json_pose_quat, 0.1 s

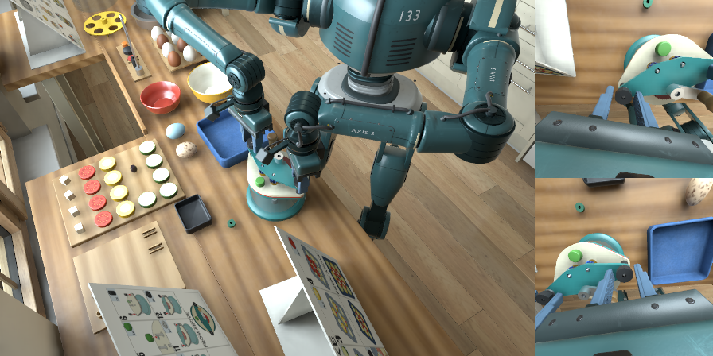R 350 -206 151, 0 0 -100, -51 -86 0, 36. L 415 -61 150, 0 0 -100, -80 -60 0, 36. Base. Camera 921 92 869, -54 -25 -80, -38 92 -3
{"right": {"position": [0.350, -0.206, 0.151], "rotation": [0.000, 0.965, -0.264, -0.001], "gripper": 0.036}, "left": {"position": [0.415, -0.061, 0.150], "rotation": [0.000, -0.895, 0.446, 0.001], "gripper": 0.036}, "base": [0.000, 0.000, 0.000]}

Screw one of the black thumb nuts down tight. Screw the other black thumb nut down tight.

{"right": {"rotation": [0.001, 1.000, -0.014, -0.001]}, "left": {"rotation": [0.000, -0.978, 0.208, 0.001]}}
